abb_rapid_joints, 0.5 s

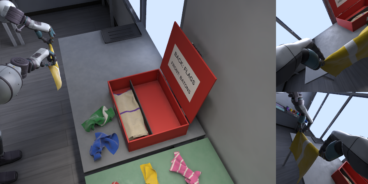R joints 149 46 -125 125 31 -23 79, 688 -4 273, 29 30 -91, 63 65 42, 0, tips 17 57 150, 29 64 154, 6 66 153. L joints 100 63 -65 126 51 -80 60, 692 248 232, 8 0 -100, -100 0 -8, 0, tips 21 -53 151, 28 -70 154, 6 -65 153. Torso joints 406. Base. Camera 847 -1112 1254, 20 59 -78, 95 -32 0
T_ROB_R: MoveAbsJ [149.2,46.4,-125.4,124.7,31.1,-22.8,78.9], vmax, fine, tool0;
T_ROB_R: g_MoveTo 0.0;
T_ROB_R: Set_thumb [16.5,57.3,150.0];
T_ROB_R: Set_index [28.8,64.1,154.0];
T_ROB_R: Set_middle [6.0,66.0,153.3];
T_ROB_L: MoveAbsJ [100.2,63.4,-64.9,125.5,51.4,-79.8,59.9], vmax, fine, tool0;
T_ROB_L: g_MoveTo 0.0;
T_ROB_L: Set_thumb [20.7,-52.5,151.4];
T_ROB_L: Set_index [28.5,-69.9,154.5];
T_ROB_L: Set_middle [6.0,-65.2,152.7];
Set_torso [406.1];
Set_base [0.0,0.0,0.0];

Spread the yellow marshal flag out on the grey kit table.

T_ROB_R: MoveAbsJ [148.3,46.5,-125.2,124.5,30.5,-22.5,78.8], vmax, fine, tool0;
T_ROB_R: Set_thumb [24.5,77.7,140.8];
T_ROB_R: Set_index [28.7,46.5,145.8];
T_ROB_R: Set_middle [6.8,58.2,149.6];
T_ROB_L: MoveAbsJ [99.7,63.3,-65.1,125.5,50.9,-79.5,60.0], vmax, fine, tool0;
T_ROB_L: Set_thumb [24.9,-76.9,140.4];
T_ROB_L: Set_index [29.2,-51.3,146.9];
T_ROB_L: Set_middle [6.7,-60.1,149.3];
